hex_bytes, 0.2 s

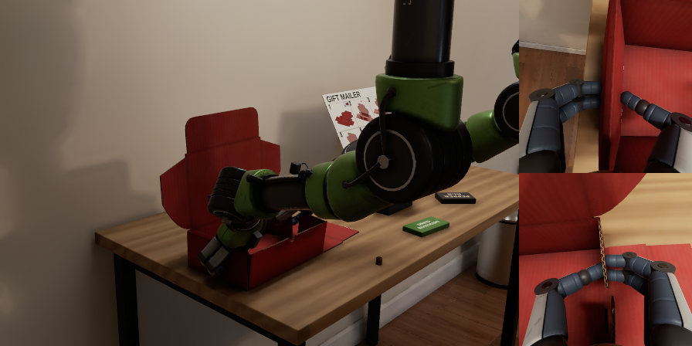R 53 459 1228, -54 70 47, 66 0 75, 0, tips 0 -7 128, 12 7 129, -12 7 131. L -71 472 1022, -37 85 39, 68 -4 74, 22, tips 0 27 128, 12 -12 130, -12 -12 131. Base. Camera 501, 0 27 96, 100 -1 0

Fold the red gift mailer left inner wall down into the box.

800800800800800800FF78008008008008008008008008007F581C81487C7F47FEA5880086A83280073980180073A7F4800800800
